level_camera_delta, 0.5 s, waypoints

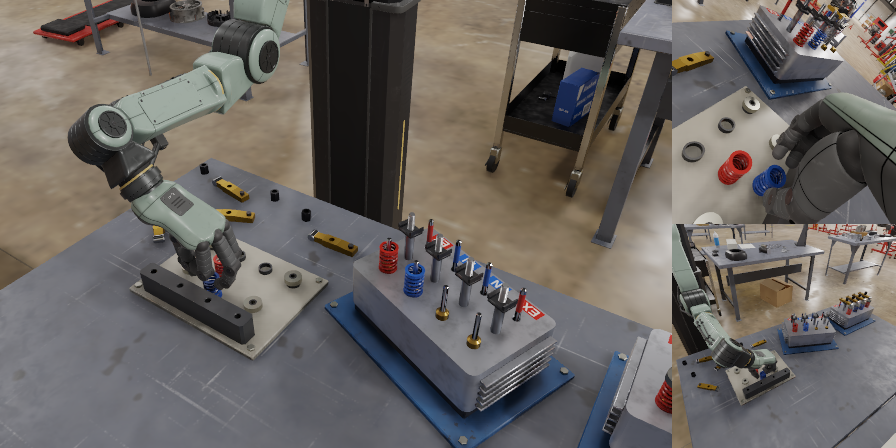R -207 639 713, 3 100 -1, 91 -4 -42, 36, tips 19 29 148, 31 83 150, 8 84 150, -13 48 80. Base. Camera 703, 0 61 79, 100 1 0

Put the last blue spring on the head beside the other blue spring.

R501513500500500500496t500503500i500496500m500496500r500500500
